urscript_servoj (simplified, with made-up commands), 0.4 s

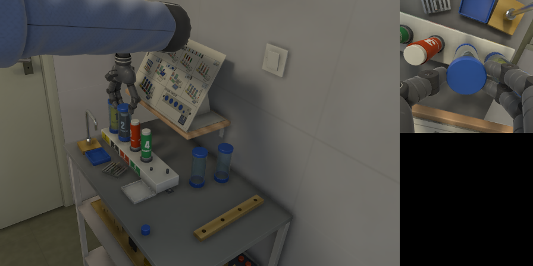R joints 79 14 -90 65 -83 -9 66, 904 -24 201, 0 0 -100, 27 96 0, 48, tips 0 -37 176, 15 33 177, -15 34 178. Torso joints 916. Base. Camera -124 -708 814, 81 28 -51, 37 -92 8
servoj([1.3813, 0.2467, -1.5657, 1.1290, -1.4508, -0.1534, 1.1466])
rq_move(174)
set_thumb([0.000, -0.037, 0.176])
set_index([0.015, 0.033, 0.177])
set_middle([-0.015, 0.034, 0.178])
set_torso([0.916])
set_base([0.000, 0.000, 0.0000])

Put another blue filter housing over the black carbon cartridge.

servoj([1.3632, 0.2429, -1.5274, 1.1189, -1.4711, -0.1850, 1.9474])
rq_move(199)
set_thumb([0.000, -0.017, 0.171])
set_index([0.015, 0.019, 0.174])
set_middle([-0.015, 0.020, 0.175])
